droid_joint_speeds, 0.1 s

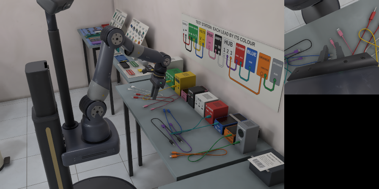R joints -12 28 89 4 79 -166, 420 91 885, -28 1 -96, 5 100 -1, 26. Torso joints 385. Base. Camera -89 -1303 1638, 27 85 -45, 95 -32 -4

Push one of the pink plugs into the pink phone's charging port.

[0.01, 0.09, 0.11, 0.00, -0.20, -0.02, 0.77, 0.000, 0.000, 0.000, 0.00]
